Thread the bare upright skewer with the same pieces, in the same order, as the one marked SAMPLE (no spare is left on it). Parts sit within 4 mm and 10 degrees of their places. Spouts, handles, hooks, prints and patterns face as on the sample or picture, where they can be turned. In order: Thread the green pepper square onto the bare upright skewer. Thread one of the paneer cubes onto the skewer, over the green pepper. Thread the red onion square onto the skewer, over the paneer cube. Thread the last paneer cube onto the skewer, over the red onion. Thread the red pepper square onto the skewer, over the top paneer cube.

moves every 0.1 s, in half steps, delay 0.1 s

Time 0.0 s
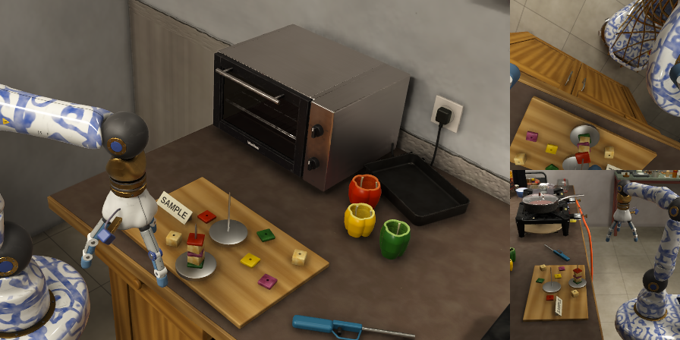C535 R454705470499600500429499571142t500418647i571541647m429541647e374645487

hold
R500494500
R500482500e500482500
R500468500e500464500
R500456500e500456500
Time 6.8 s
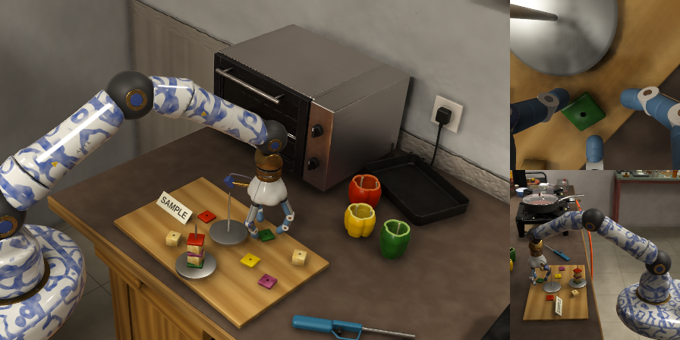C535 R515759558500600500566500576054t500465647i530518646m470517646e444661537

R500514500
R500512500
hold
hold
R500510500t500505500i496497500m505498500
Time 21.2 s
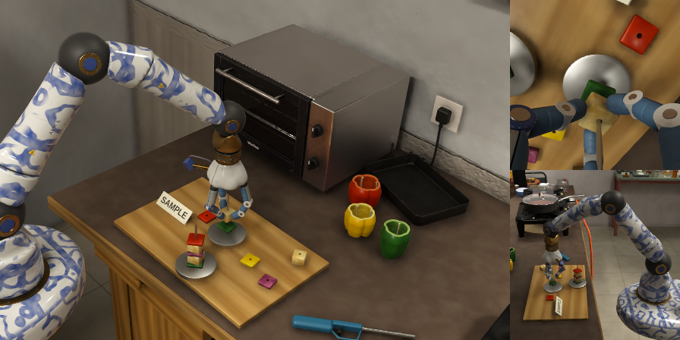C535 R492745553501600500571500571023t500483644i520509645m481508645e426639530

R499538502
R499538502
R500536500
R500530500
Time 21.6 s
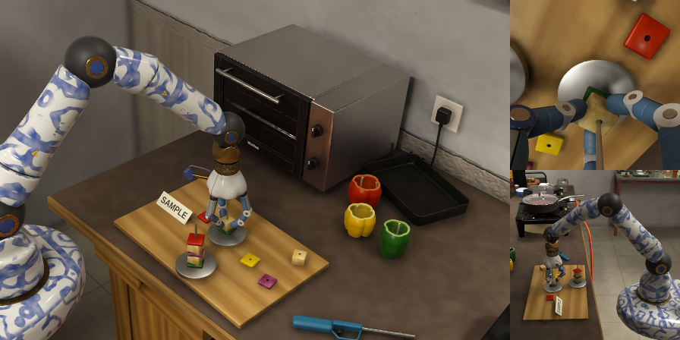C535 R492752553501600500571499571023t500483644i519509645m481508644e428642532

R499522502
hold
Rt500508496i483492492m518493492
hold
R500512500t500506497i487494494m514494494
R500508500t500502500i495498499m505498499
R499502502t500500501i500501500m500501500
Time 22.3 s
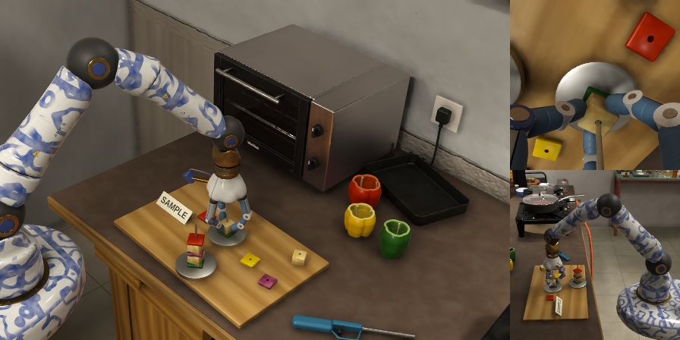C535 R492753553501600501571499571023t500483643i520508644m481507644e429643532

R499500502t500499500i501501500m499501500
Rt500498500i501501500m499502500
Ri501502500m499502500
R500498500t500492500i505504500m496504500
R500482500500506500500t500488501i509508501m492508501
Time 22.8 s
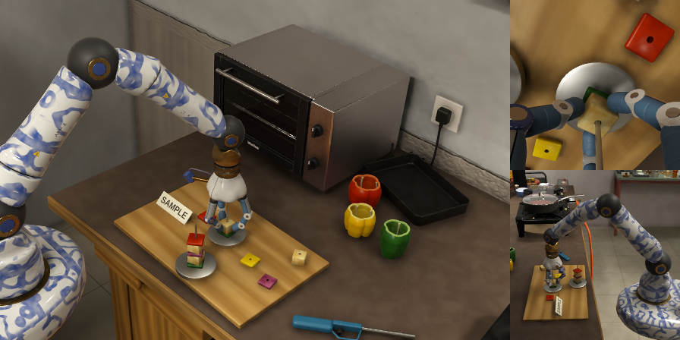C535 R492753553500600500571500571028t500480644i522509645m478509645e429643532

R500462500500512500500t500488502i507506502m492508502
R500436500500520500500m495505502e474482498
R501416498500528500500t500496501
R506404492500534500500i500501500
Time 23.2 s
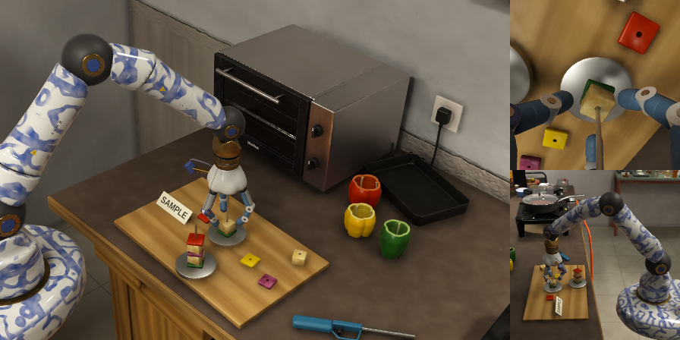C535 R492745553500600500577500564050t500468646i529516646m470517646e426640532

R515414478499534502500
R536456453499534502500
R554502431500536500500
R560534423500536500500
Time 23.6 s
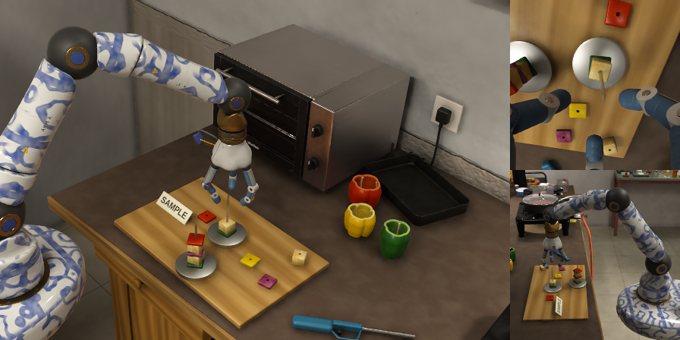C535 R494729550500600500589500546052t500466646i529517646m470517647e422636528

R560546422500536500500
R557552425500534500500
R555556429500534500500
R549558435501534498500
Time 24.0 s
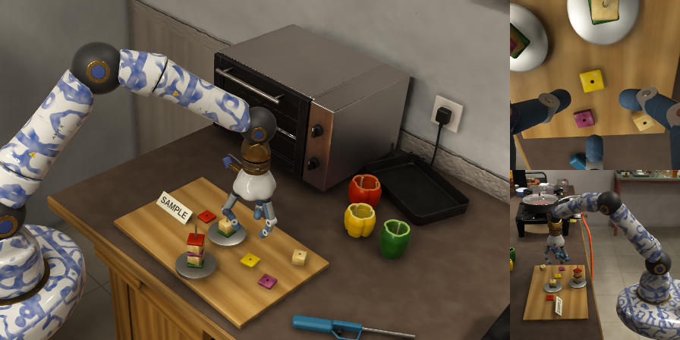C535 R508738532499600500598500518052t500466646i529517646m470517647e434643527

R543556443499530497500
R530546461499518497500
R515536478
R504520491
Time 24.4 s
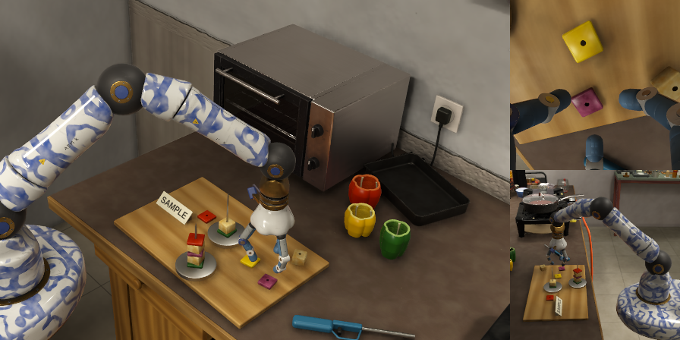C535 R518749520500600500600500497052t500466646i529517646m470517647e444652524

R501506498500500500500
hold
hold
R500510500500502500500
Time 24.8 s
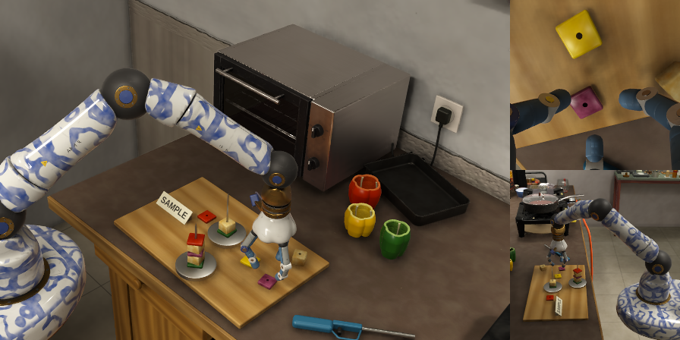C535 R518752519500600500600500496052t500466646i529517646m470517647e446653524

R501522498
R501530498500502500500
R500528500
R500522500
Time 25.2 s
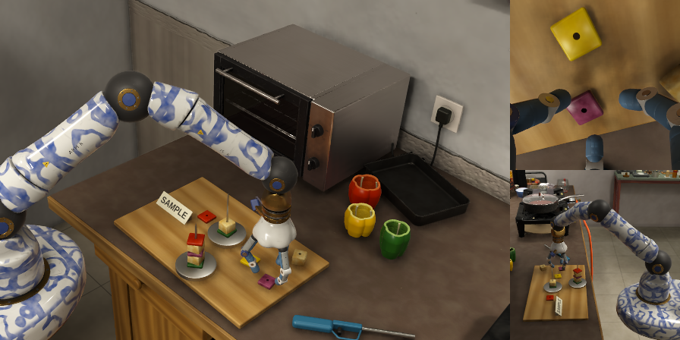C535 R518756519500600500600500495052t500466646i529517646m470517647e447655524

R500518500t500502501i498499501m503499500
R500514500t500507501i493496501m508496500
R500508500t500503500i499499500m502499499
R499508497t500505499i493496498m507496498
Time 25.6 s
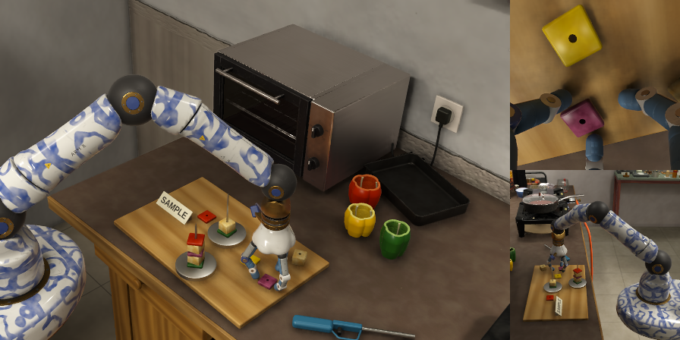C535 R519760519500600500600500495048t500468647i528516647m472516647e448657525

Rt500508497i488493496m511494496
R501508498t500509497i487492496m511494496
Rt500507498i492495497m508495497
R503506499t500507498m505494498
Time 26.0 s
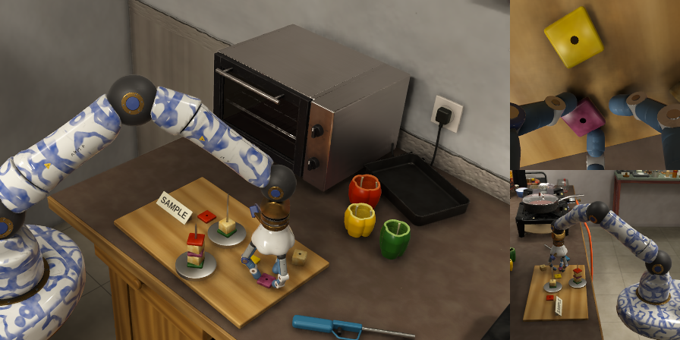C535 R518760519499600500600501495032t500473645i518511644m480513645e448657525

Ri499499500
Rm503493498
Rm503493498
hold
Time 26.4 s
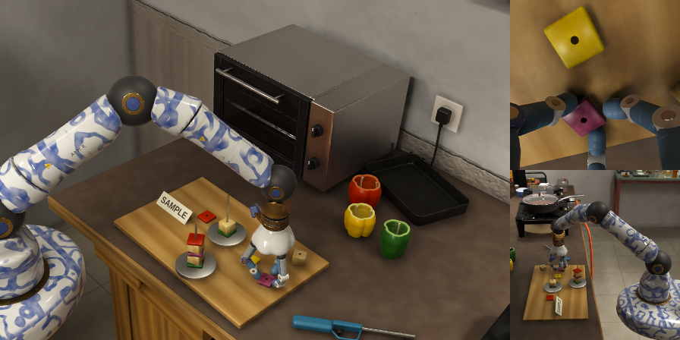C535 R518760519499600500600501495028t500473645i515508643m481513645e448657525

hold
R499488502
R496470509
R482446527499504497500t500508498i499500500m504492498e467470517
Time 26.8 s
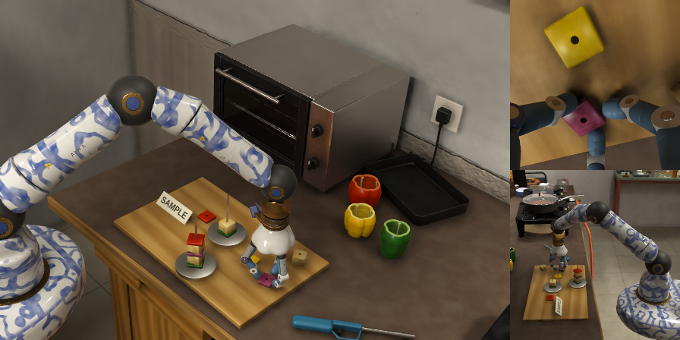C535 R518760519499600500600501495028t500473645i515508643m481513645e448657525

R469430545500508500500e452460526
R462424559500510500500
R460422563500512500500
R458424564500512500500m505491497
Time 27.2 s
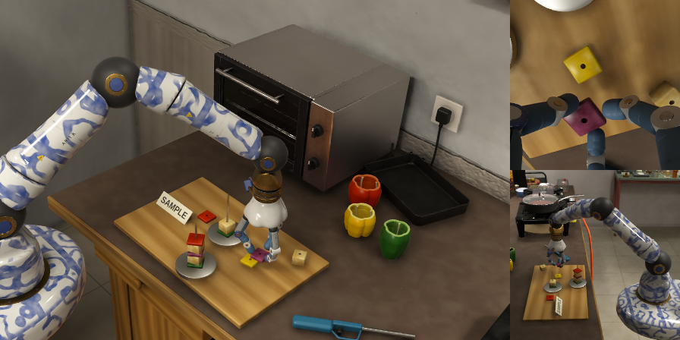C535 R514748526500600500600500491028t500474646i514508643m480513646e439649529

R457424566500512500500
R457426566499512502500
R457426566501512503500
R459430562501510503500
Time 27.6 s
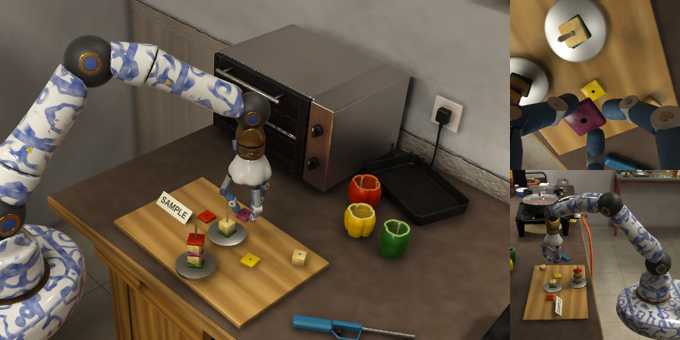C535 R503729542501600500598499481028t500474646i514508643m479513646e426641532

R463434558500510500500
R472450544500506500500
R481466529
R491484514
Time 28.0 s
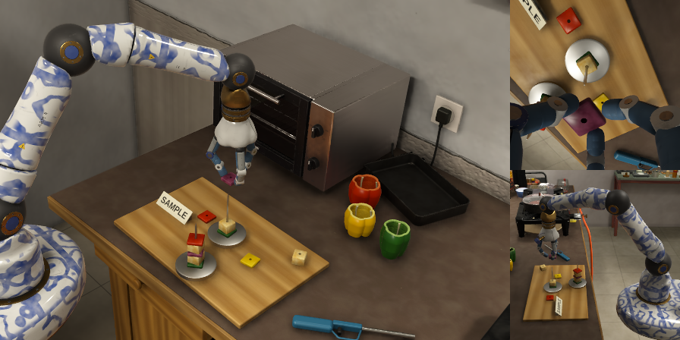C535 R496717553501600500597499475028t500474646i514508643m479513646e418636533

hold
hold
hold
R502518501
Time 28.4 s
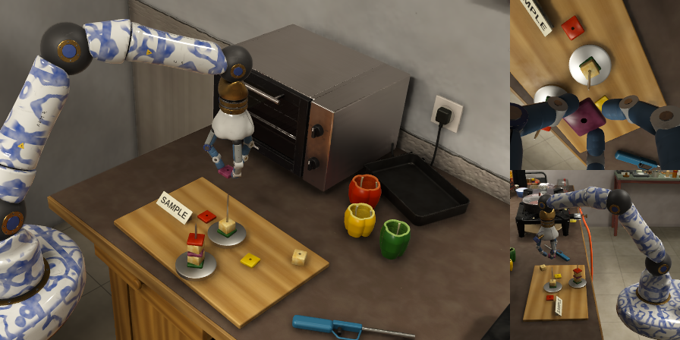C535 R494714555500600500597500474028t500474646i514508643m479513646e417636533

R501538503
R501556503
R502560501
R500550500t500506498m506490496
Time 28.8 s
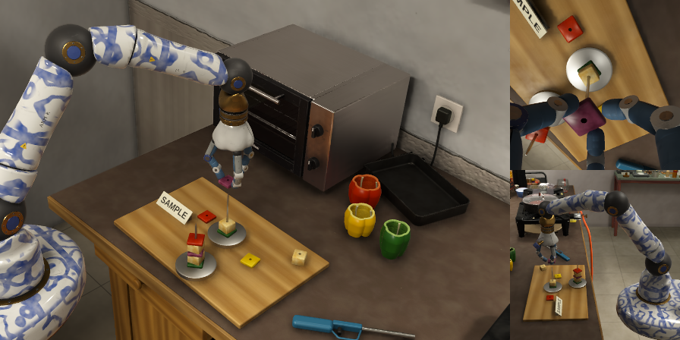C535 R495721556500600500597500475028t500474646i514508643m479513646e419637534

R500532500
R500514500
R500504500
hold
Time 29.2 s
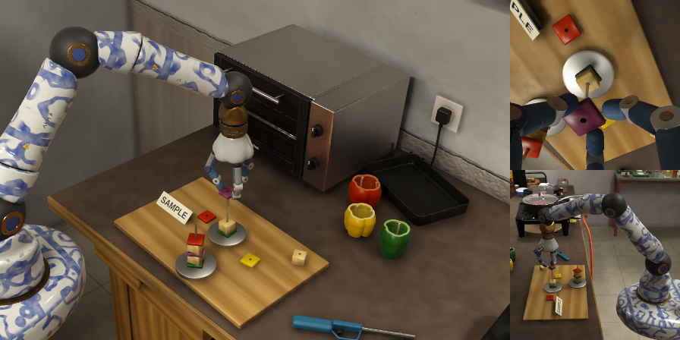C535 R495729556500600500597500474028t500474646i514508643m479512646e420639536

hold
Rt500510497i496497498m510488494
Rt500511496i494496497m512487493
R500510500t500513496i493496497m513486493
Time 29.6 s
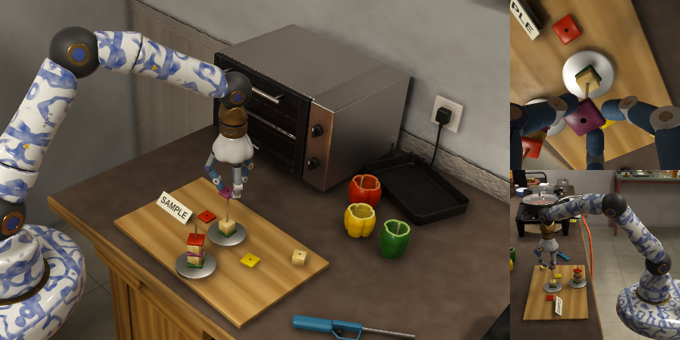C535 R495729556500600500597500474026t500474646i512507642m479512645e420639536

R500522500
R500534500i498499499m512486493
R500540500i498499499m512485493
R500542500
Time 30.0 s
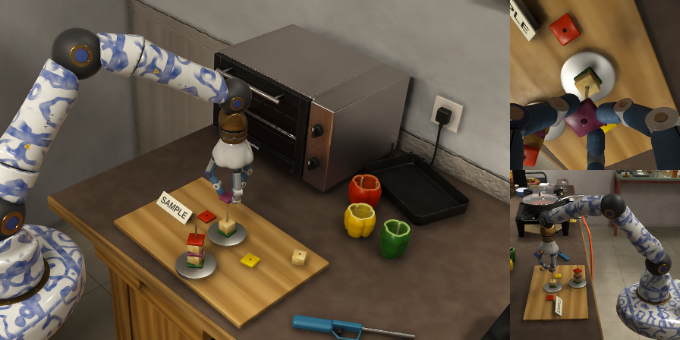C535 R495733556500600500597500474023t500475646i509505641m480513645e421640536

R499542502
R499542502
R500542500
R500540500
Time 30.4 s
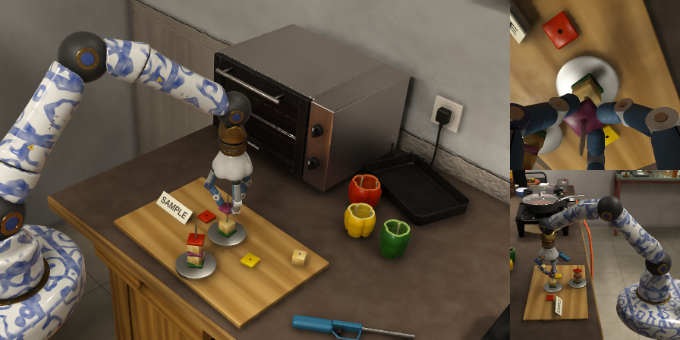C535 R495741556500600500597500475023t500475646i509505641m480512645e423642538

R500538500e508516515
R500532500
R499526502
R500516500
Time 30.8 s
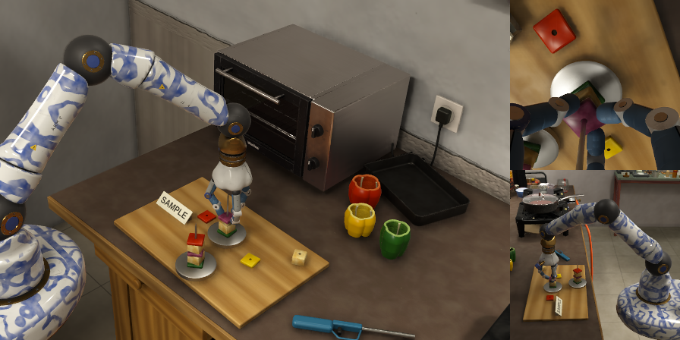C535 R495748556500600500597500474023t500475646i509505641m480512645e425645541

hold
Rm511484493
hold
Rt500509496m509488495
R500502500t500503499i499500500m503496499
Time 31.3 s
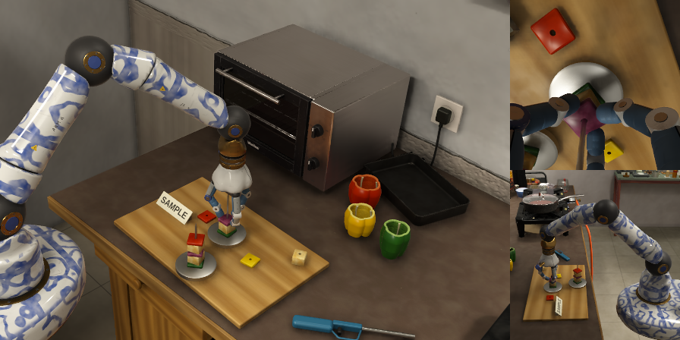C535 R495749556500600500597500474023t500475646i509505641m480512645e425646541

R500500500t500499500i501500500m500501500
Rt500499500i501501500m499500500
Rt500498500i502501500m499500500
Rt500498500i503502501m498500500
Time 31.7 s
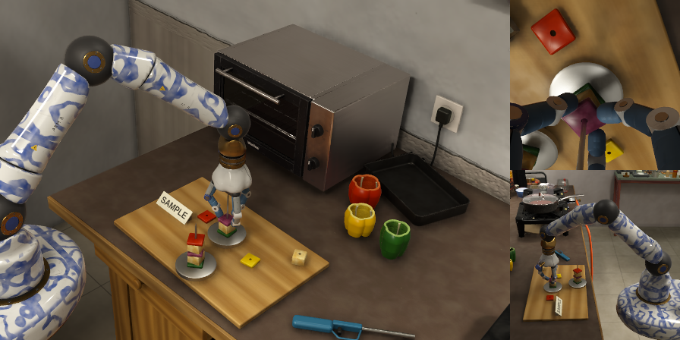C535 R495749556500600500597500474026t500473646i510506641m479515646e425646541

R500498500t500494500i508505502m495502500
R500484500t500493500i513508504m492502500
R500464500t500496500i514508504
R500440500i511506503m497501500
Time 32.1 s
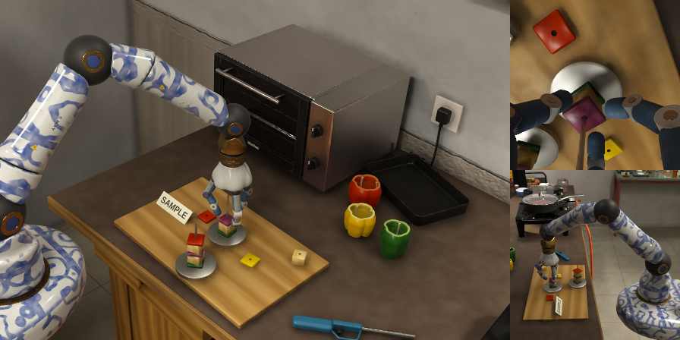C535 R495746556500600500597500474041t500467646i519511644m473516646e425645541

R503422499
R517422488499502502500i504502501
R537436478m500500501
R561476465
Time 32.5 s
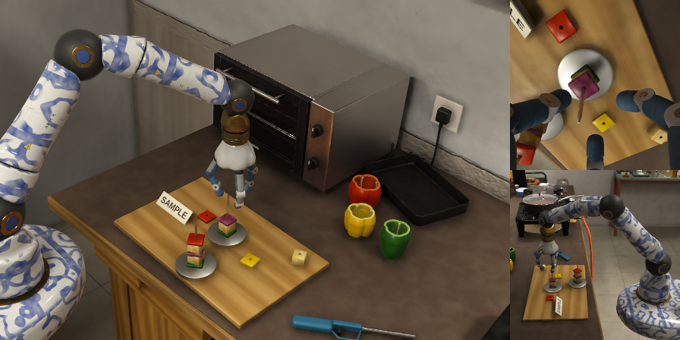C535 R497731554500600500596500474049t500467646i527516646m471517646e422641537

R576518459
R583544454t500502500
R587562454499502497500t500505500
R591584451t500510500
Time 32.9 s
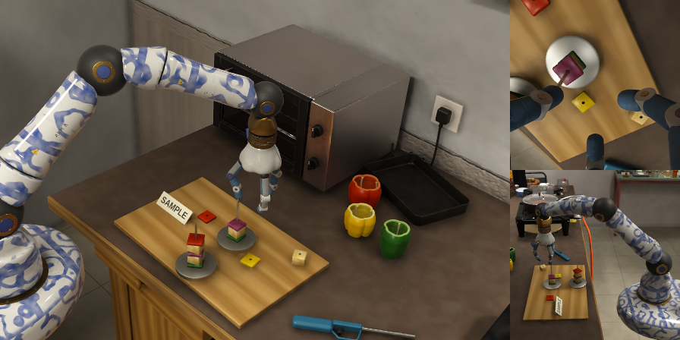C535 R511729547497600501596503474057t500456646i528516646m471517647e434647534

R505504503500500500500t500513501i507504501m494503500 B500500500
R488500510499498497500t500527501i507504500
Rt500507499
Rt500498500
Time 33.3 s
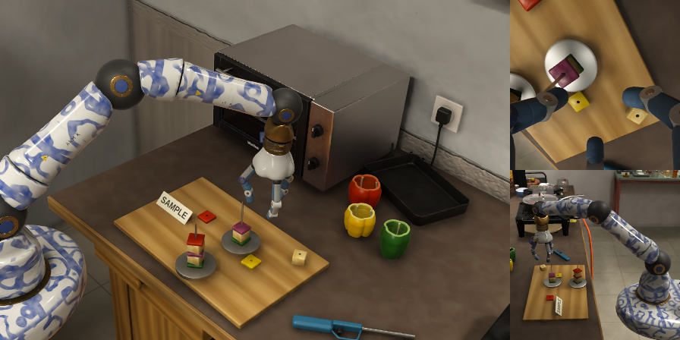C535 R515730545492600503596509473058t500465647i533519647m467519647e441653532

R504500502498500495500t500495500
R501500503t500501500i499500500m502499499
R509508495498500495500t500505500i496498500m505497500
R521522488496500494500
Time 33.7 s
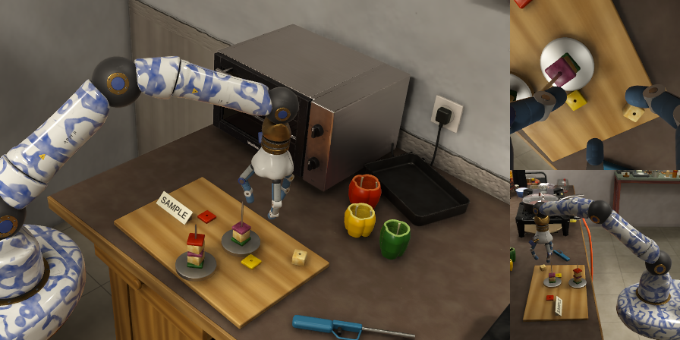C535 R515730546495600502596505473061t500463647i534520646m466519647e439652533

R537538478497500492500i496497500m504498500
R553554468497500492500i500499500m501499500
R561566463496500494500t500505499i495497499m506496498
R560570465t500500499i498499500m501499500
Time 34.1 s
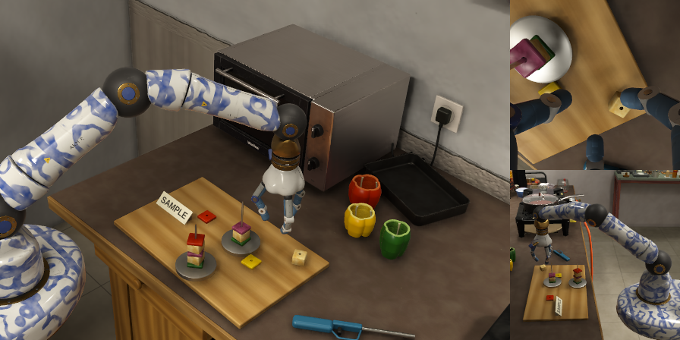C535 R523738541500600500596500473052t500467647i531518646m470517647e444657532

R544560475t500499500
R526546484
R510526494
hold
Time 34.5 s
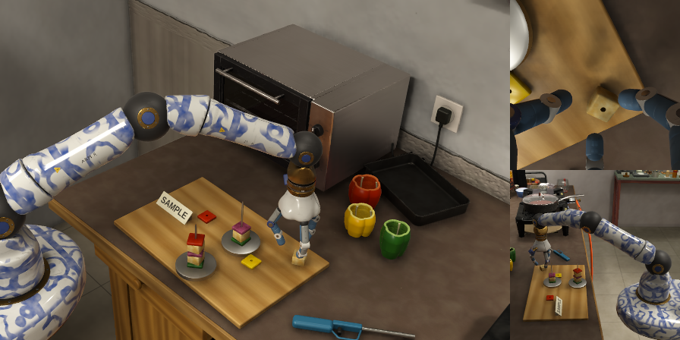C535 R532751535501600499596499473049t500467646i529517646m472516647e453668529

hold
hold
R501512498
R501522498t500503500i498499500m503499500
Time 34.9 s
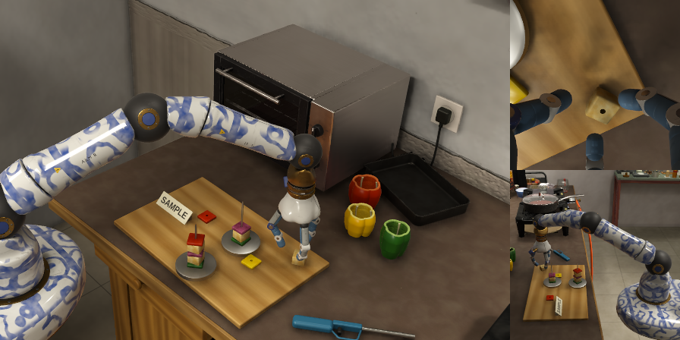C535 R533752535501600499596499473050t500467647i529517646m472516647e453669529

R501526498t500508500i493496500m508496500
R500522500t500512500i490494500m511494500
R500512500t500512500i490494500m511494500
Ri490494500m505497500
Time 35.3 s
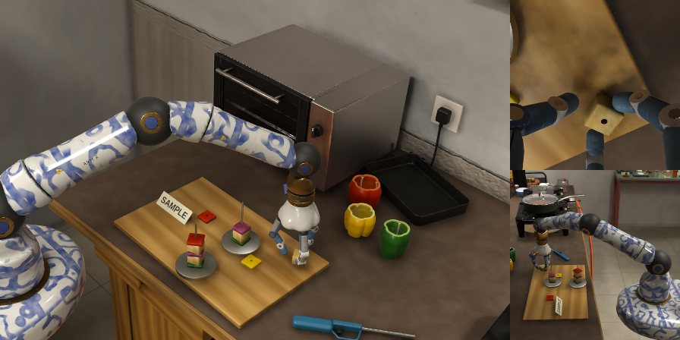C535 R533757535501600499596499473033t500476647i522513647m479512647e454671530

Rt500505500i501501500m500500499
Rt500505500
R500502500t500502499i494498497m508497497
Rt500506497i486493495m514493495
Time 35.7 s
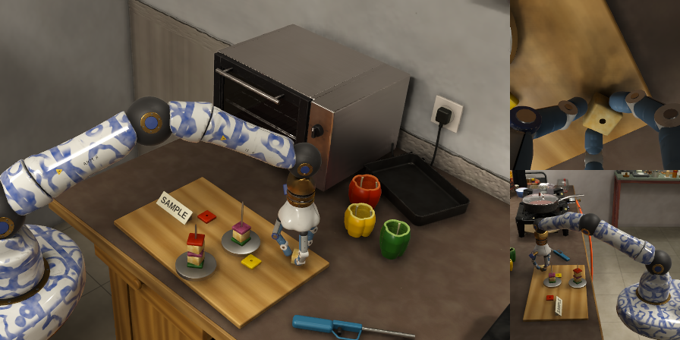C535 R533757535501600499596499473028t500483647i522511647m479511647e454671530

Rt500510494i479489491m521489491
R500500500t500513493i476489488m523489488
hold
Rm523491488
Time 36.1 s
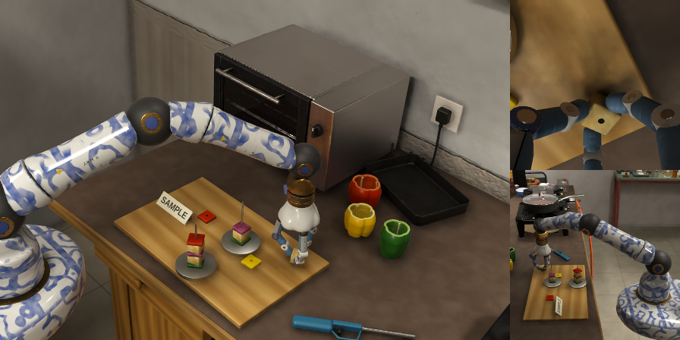C535 R533757535501600499596499473021t500486645i520508646m481508646e454671530

hold
Rt500511494
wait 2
R500484500
R497466501500502500500
R487444505501510498500
R471430510500518500500
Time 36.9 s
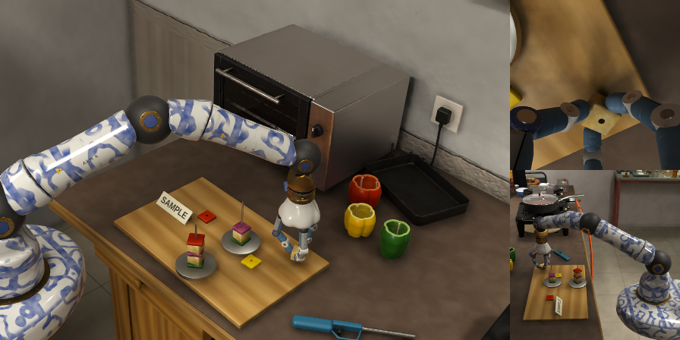C535 R533754535501600499596499472021t500486645i520508646m481508646e454669529

R455422518500526500500
R448422524502528501500e447440523
R441422525502528501500
R436426526499530502500
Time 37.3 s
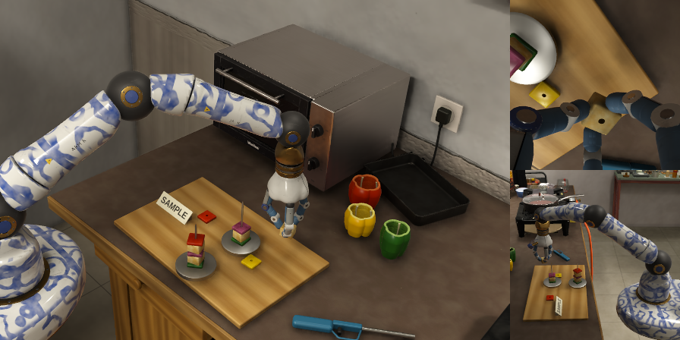C535 R524738539502600500590498456021t500486645i520508646m481508646e444657533

R433428527499530502500
R433430527499528502500
R436434526499528502500
R444442524499524502500
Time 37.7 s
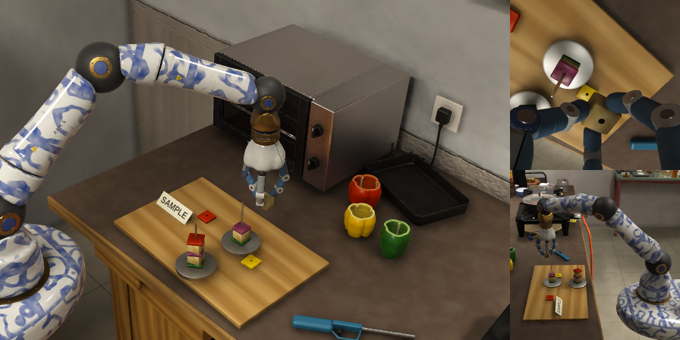C535 R510723544502600499578498438021t500486645i520508646m481508646e430645535

R457456519499514502500
R472470511
R488486505
hold
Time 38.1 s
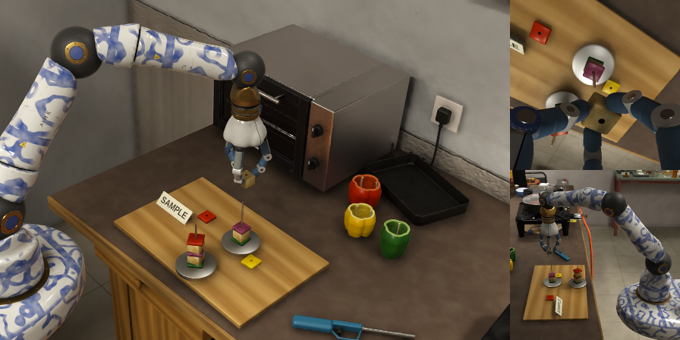C535 R501713548501600499571498429021t500486645i520508646m481508646e421638535

R500500500
hold
R500502500
R500516500
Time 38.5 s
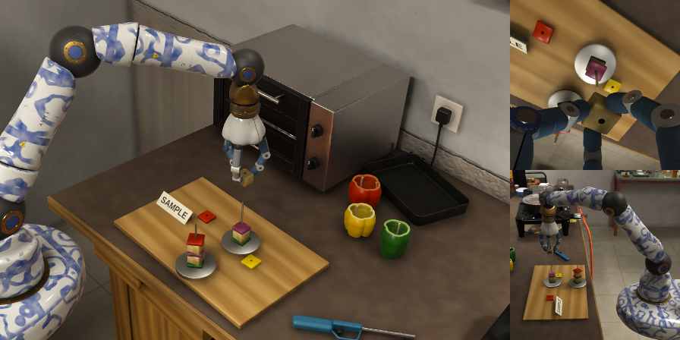C535 R500712548501600499571498430021t500486645i520508646m481508646e421638535

R498534499t500510495i476491488m524492487
R498550499
R497558501
R498548499
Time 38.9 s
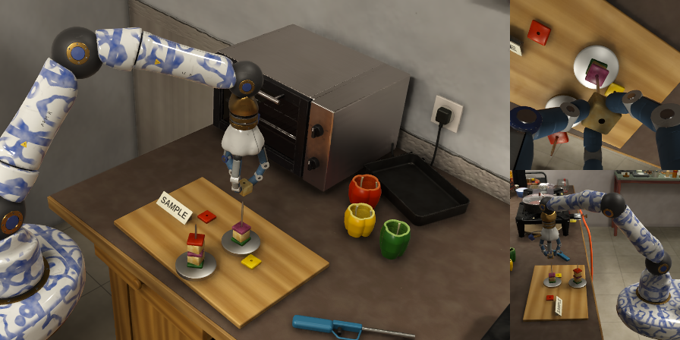C535 R500721548501600499571499430021t500486645i520509646m482508646e421639536

R498534499
R500526500
R500526500
R499536502
